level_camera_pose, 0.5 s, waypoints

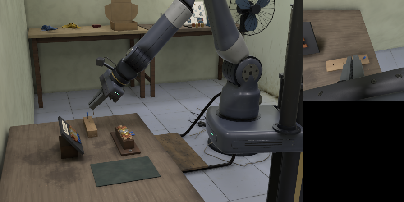R -201 399 1154, -70 72 5, -28 -34 90, 4. Camera 490, 0 32 95, 100 0 0
R450600539430572505472466590004

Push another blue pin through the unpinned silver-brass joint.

R463599533430571499429431515002
